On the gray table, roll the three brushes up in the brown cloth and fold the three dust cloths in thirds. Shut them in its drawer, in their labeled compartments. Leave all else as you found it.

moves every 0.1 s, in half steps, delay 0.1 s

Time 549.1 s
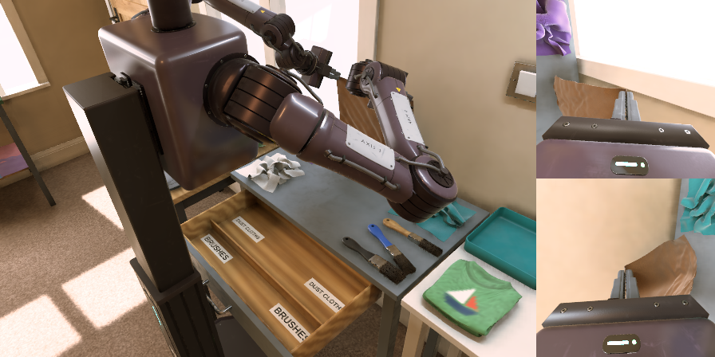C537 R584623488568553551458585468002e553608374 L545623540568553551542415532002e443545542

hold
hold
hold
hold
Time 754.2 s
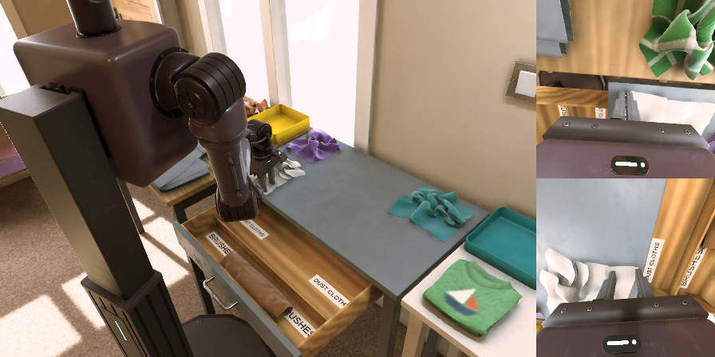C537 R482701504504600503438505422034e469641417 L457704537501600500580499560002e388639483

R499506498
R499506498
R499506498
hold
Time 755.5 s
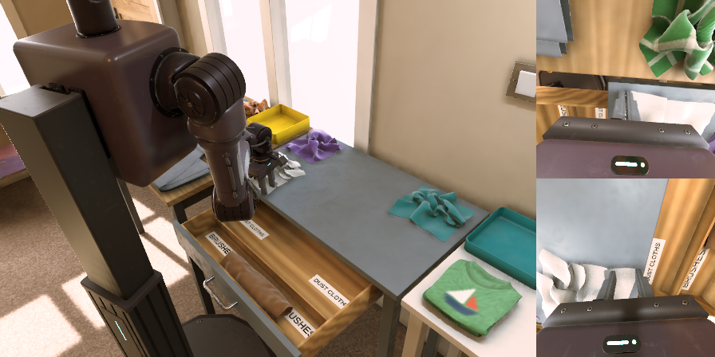C537 R482703504504600503438505422034e467641418 L457704537501600500580499560002e388639483

R501502497
hold
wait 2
R500502500500500500497
hold
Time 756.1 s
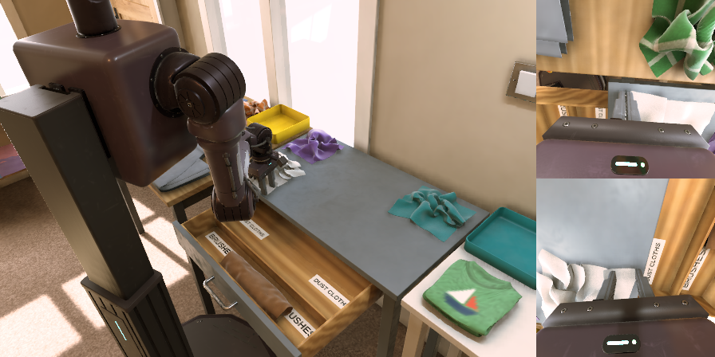C537 R482704504504600503438505422034e467641418 L457704537501600500580499560002e388639483

hold
R501504497500500500497
hold
R501502497500500500497
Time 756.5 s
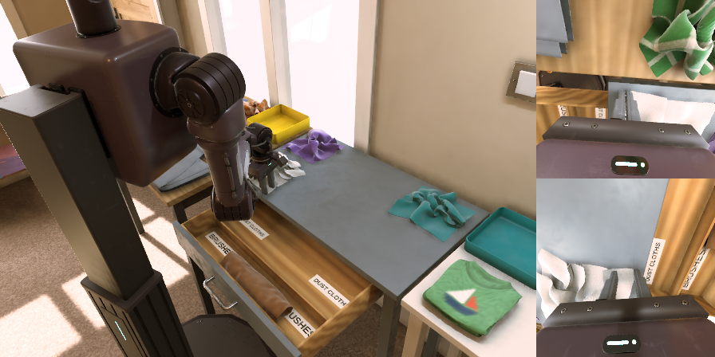C537 R482704504504600503438505422028e466641418 L457704537501600500580499560002e388639483

hold
R502504499500500500497
hold
R501504497501500497497
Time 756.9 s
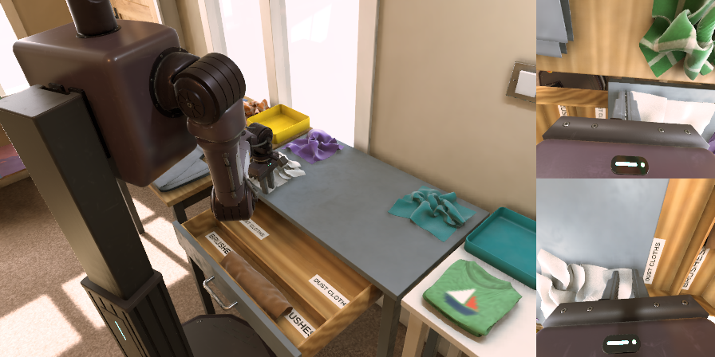C537 R482704504503600503438504422022e466641418 L457704537501600500580499560002e388639483

hold
R501502497500500500497
hold
R500504500500500500497
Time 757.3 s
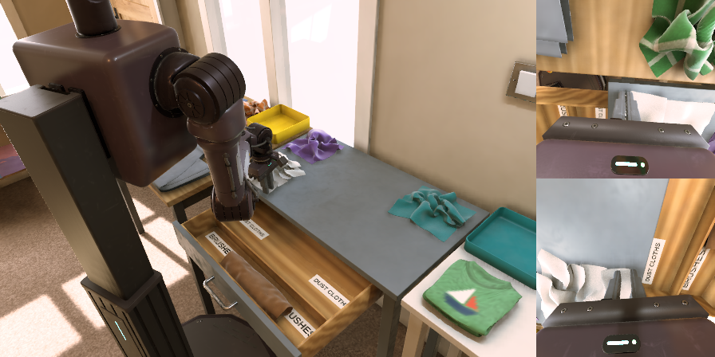C537 R482704504504600503438505422016e466641418 L457704537501600500580499560002e388639483

hold
R501504497500500500497
R501502497
R501502497502502499497
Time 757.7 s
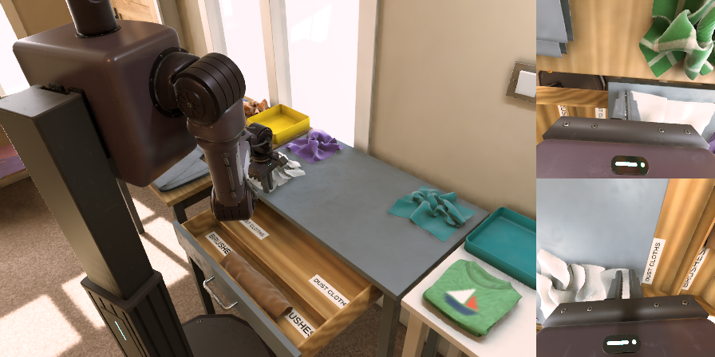C537 R482704504503600503438505422010e466641418 L457704537501600500580499560002e388639483

R501504497
R502504499499500498497
hold
hold
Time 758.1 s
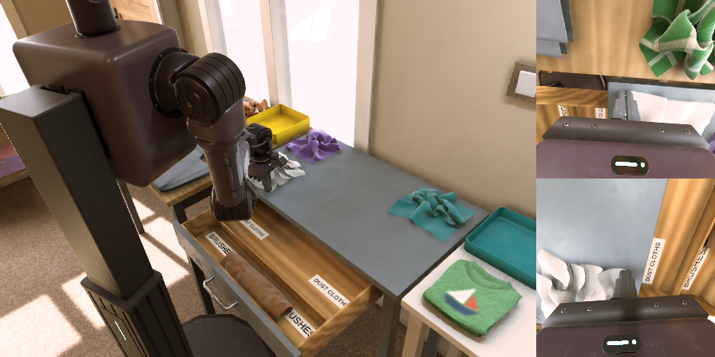C537 R482704504504600503437505422000e467641418 L457704537501600500580499560002e388639483

hold
hold
hold
R501502497
hold
R501504497
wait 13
R502484499498508501500
R502470499498514504500
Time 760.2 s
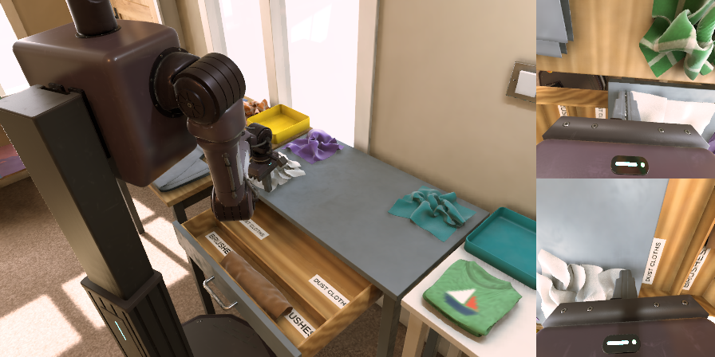C537 R482704504504600503437505422000e467641418 L457704537501600500580499560002e388639483

R500476500499510503500
hold
hold
hold
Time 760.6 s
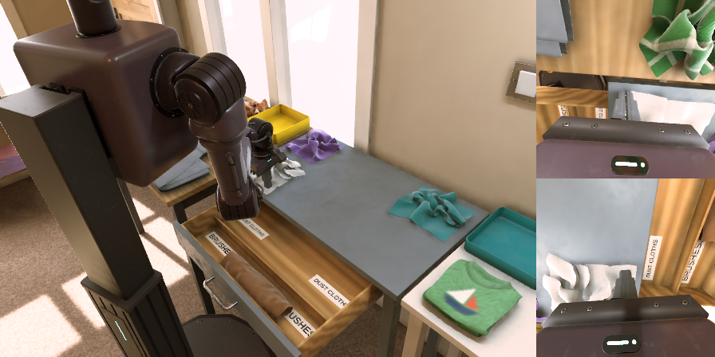C537 R482700504503600502432503427000e469641419 L457704537501600500580499560002e388639483

R502496499500502500534
R503494501500504500500
R503492501500504500500
R500492500500504500500
R500494500500504500500
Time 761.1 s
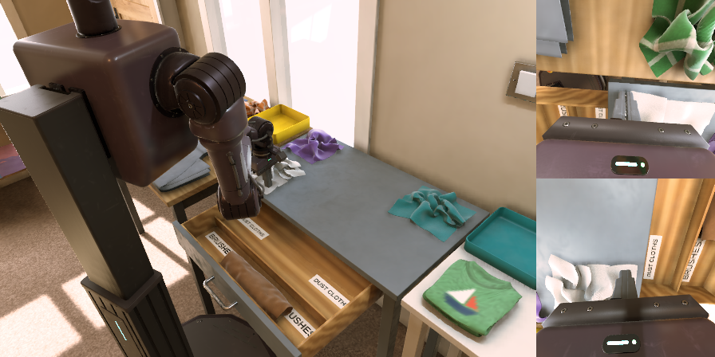C537 R483699505503600502430503428000e470641419 L457704537501600500580499560002e388639483

R500494500500504500500
R502492499500504500500
R502492499502504499500
hold
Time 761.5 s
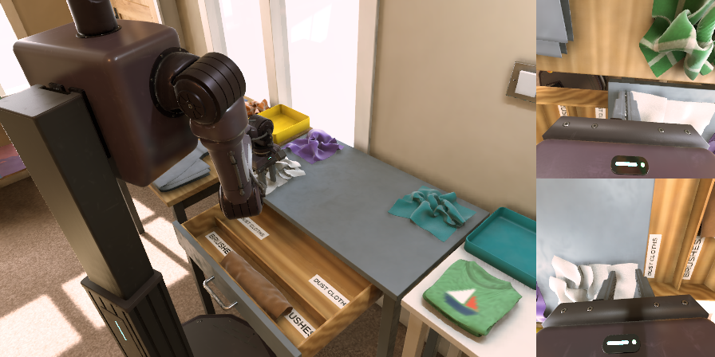C537 R483698505503600502428503430034e471641419 L457704537501600500580499560002e388639483

R499498498500502500500
hold
hold
R500510500498506501496
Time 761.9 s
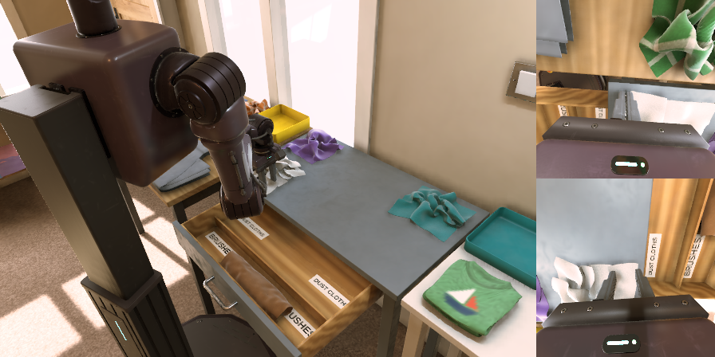C537 R483697505503600502427504432034e471641419 L457704537501600500580499560002e388639483

R499522498498512504500
R497524499498514504500
R498522497498512504500
R498514497
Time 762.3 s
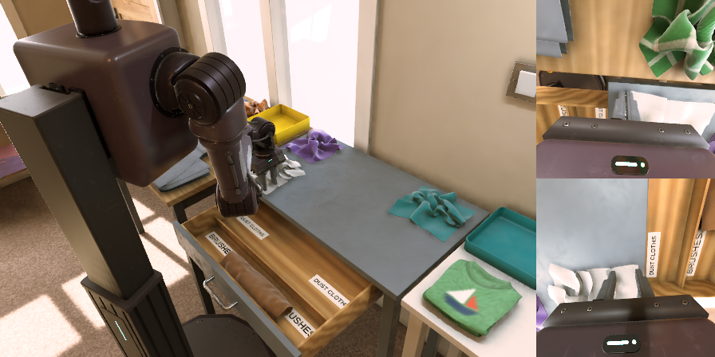C537 R483701505501600501422501437034e468641421 L457704537501600500580499560002e388639483

R499504498500502500500
hold
hold
hold
